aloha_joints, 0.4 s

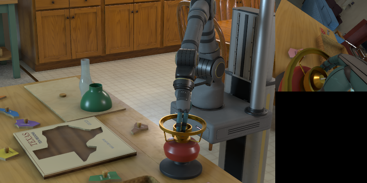R joints -17 13 26 107 -4 26 -4, 407 327 146, 0 -2 -100, 68 74 -2, 64, tips 13 1 105, 17 78 105, 4 78 105. Torso joints 482. Base. Camera 1151 1360 720, -46 -82 -34, -87 49 1
[-0.297, 0.220, 0.451, 1.862, -0.078, 0.454, -0.068, 0.80, 0.013, 0.001, 0.105, 0.017, 0.078, 0.105, 0.004, 0.078, 0.105, 0.482, 0.000, 0.000, 0.000]

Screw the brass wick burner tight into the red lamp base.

[0.101, 0.587, 0.876, 1.531, 0.158, 0.905, -1.189, 0.80, 0.012, 0.001, 0.105, 0.017, 0.078, 0.105, 0.004, 0.078, 0.105, 0.482, 0.000, 0.000, 0.000]
